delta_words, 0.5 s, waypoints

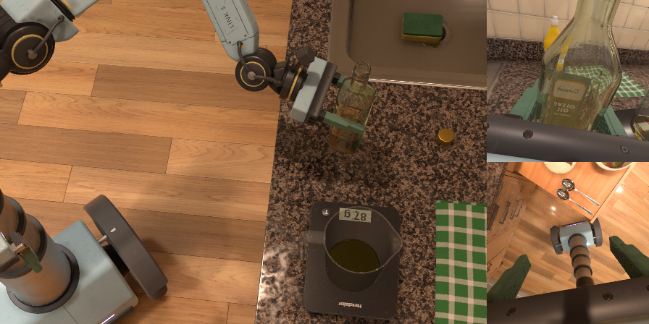R -363 892 272, 0 100 0, -79 0 -62, 110. L 163 1142 675, 92 16 -35, -37 8 -92, 61. Camera 1314, -4 89 45, 100 5 0

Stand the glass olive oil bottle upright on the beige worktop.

R left 1 L right 1 down 23 away 8 tipnear 4 close 10
